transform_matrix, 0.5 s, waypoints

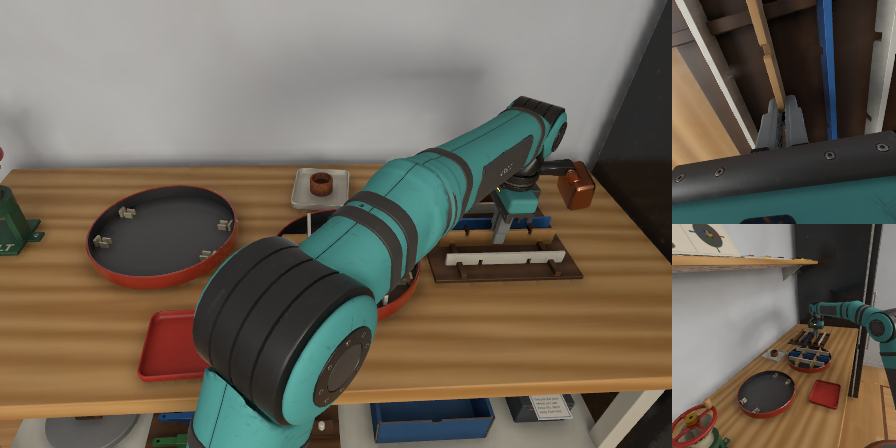R 720 -477 912, 0 0 -100, 99 12 0, 5. Camera 42 -203 1475, 77 4 -63, 6 -100 2
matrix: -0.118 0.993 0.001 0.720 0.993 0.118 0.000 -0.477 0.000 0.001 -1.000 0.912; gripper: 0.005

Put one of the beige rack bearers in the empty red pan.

matrix: -0.120 0.993 0.000 0.721 0.993 0.120 -0.002 -0.448 -0.002 0.000 -1.000 0.972; gripper: 0.000
